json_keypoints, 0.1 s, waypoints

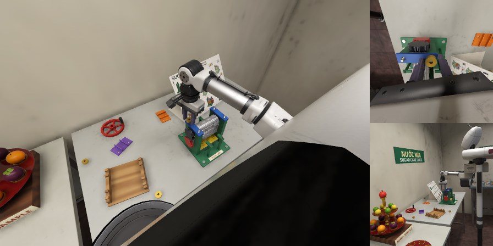R 575 -299 206, 1 0 -100, 97 24 1, 34. Base. Head -34 49. Camera 235 -44 665, 55 -37 -75, -56 -83 0
{"arm": {"points": [574.4, -299.0, 326.3, 549.2, -305.4, 206.1, 601.7, -292.2, 206.5]}, "base": [0.0, 0.0, 0.000], "head": [-0.599, 0.850]}

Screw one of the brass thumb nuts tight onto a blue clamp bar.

{"arm": {"points": [575.0, -300.5, 326.0, 555.3, -317.7, 205.8, 596.0, -281.9, 206.2]}, "base": [0.2, 0.6, 0.001]}
